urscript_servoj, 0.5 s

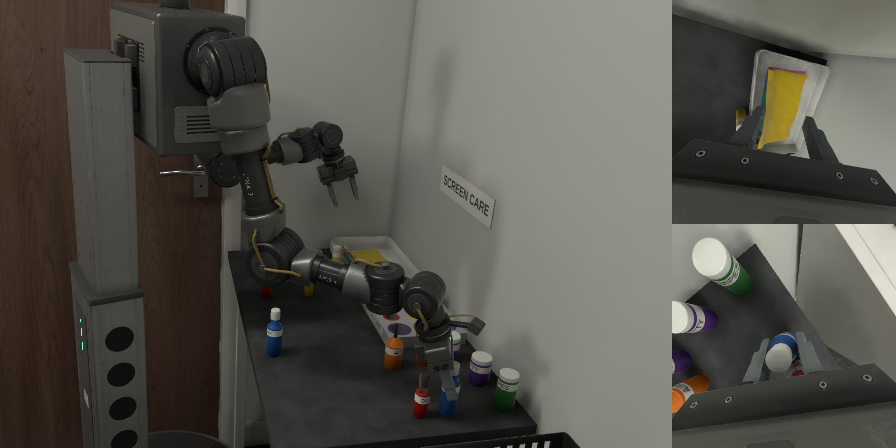R joints 9 4 52 85 2 -72 -14, 400 -604 68, 28 -24 -93, -65 -76 0, 33. L joints 25 -6 -8 86 5 -91 76, 621 153 199, 33 -10 -94, 89 -29 35, 55. Torso joints 917. Base. Camera -414 -1382 797, 51 78 -34, 85 -52 7
servoj([0.1621, 0.0618, 0.9062, 1.4829, 0.0310, -1.2564, -0.2475]) # right
rq_move(178) # right
servoj([0.4288, -0.1122, -0.1336, 1.4960, 0.0938, -1.5857, 1.3283]) # left
rq_move(127) # left
set_torso([0.917])
set_base([0.000, 0.000, 0.0000])

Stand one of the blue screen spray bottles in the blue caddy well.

servoj([0.1590, 0.0739, 0.8759, 1.6548, 0.0490, -1.4360, -0.2346]) # right
rq_move(189) # right
set_base([0.000, 0.000, 0.0003])
